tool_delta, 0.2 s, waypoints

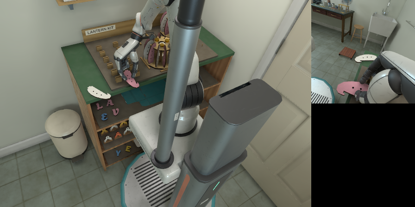R -92 790 873, 16 94 -31, -90 1 -44, 10, tips 21 44 176, 22 88 178, 9 64 89, -15 61 79, -31 60 72. Base. Camera 1699, 5 75 65, 100 -7 0

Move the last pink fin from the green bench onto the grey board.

R498500505500500500490t501513496i502488497m500500500r500500500l501500500 B500500500
